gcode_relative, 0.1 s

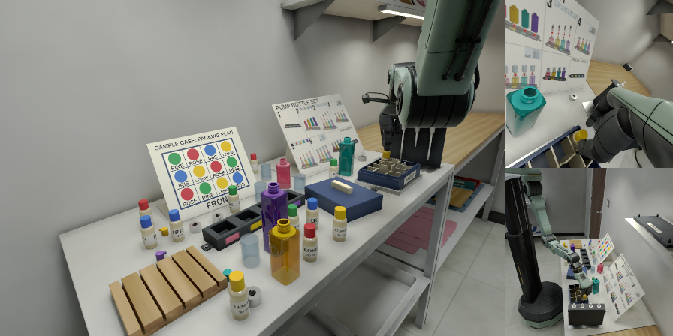R 599 -384 112, -2 -2 -100, 80 -60 -1, 16, tips 19 32 149, 20 80 150, 8 54 85, -13 49 78. Base. Camera -135 324 378, 91 -26 -33, -30 -95 -7

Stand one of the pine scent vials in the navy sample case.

G91 G1 X-4.3 Y20.0 Z6.8 A0.0 B0.0 C0.0 S15.6
